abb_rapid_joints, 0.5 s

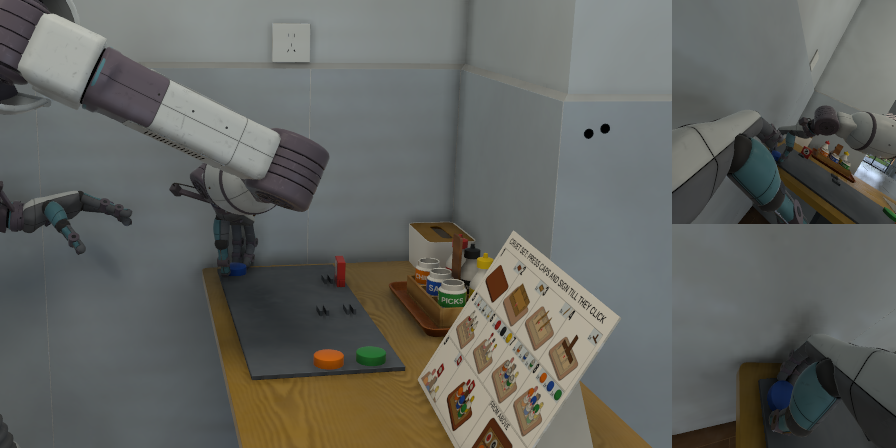R joints 75 33 -91 103 28 -58 62, 652 27 30, 0 0 -100, 92 39 0, 49, tips 21 21 153, 34 88 155, 9 93 154. L joints -27 31 -5 133 82 -9 -2, 372 115 136, 35 -85 -38, -92 -25 -29, 119, tips 21 14 152, 30 -130 154, 6 -130 154. Torso joints 532. Base. Camera -662 -1641 672, 68 69 -25, 72 -70 2
T_ROB_R: MoveAbsJ [74.6,32.7,-90.8,102.6,28.2,-58.2,62.5], vmax, fine, tool0;
T_ROB_R: g_MoveTo 49.1;
T_ROB_R: Set_thumb [21.0,21.0,153.4];
T_ROB_R: Set_index [33.6,88.4,155.0];
T_ROB_R: Set_middle [9.1,92.6,154.2];
T_ROB_L: MoveAbsJ [-26.8,30.9,-5.3,133.5,82.3,-8.9,-2.1], vmax, fine, tool0;
T_ROB_L: g_MoveTo 119.0;
T_ROB_L: Set_thumb [21.4,13.6,151.9];
T_ROB_L: Set_index [29.9,-129.7,153.6];
T_ROB_L: Set_middle [5.8,-130.2,154.5];
Set_torso [532.1];
Set_base [0.0,0.0,0.0];

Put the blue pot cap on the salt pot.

T_ROB_R: MoveAbsJ [77.2,35.1,-90.9,104.9,31.1,-58.1,61.2], vmax, fine, tool0;
T_ROB_R: g_MoveTo 30.2;
T_ROB_R: Set_thumb [22.0,38.2,151.4];
T_ROB_R: Set_index [32.7,81.9,152.8];
T_ROB_R: Set_middle [9.1,83.8,152.3];
T_ROB_L: MoveAbsJ [-26.9,30.8,-5.3,133.6,82.2,-8.9,-2.0], vmax, fine, tool0;
T_ROB_L: Set_index [29.9,-129.6,153.6];
T_ROB_L: Set_middle [5.8,-130.1,154.5];
Set_base [-0.1,-0.1,0.0];
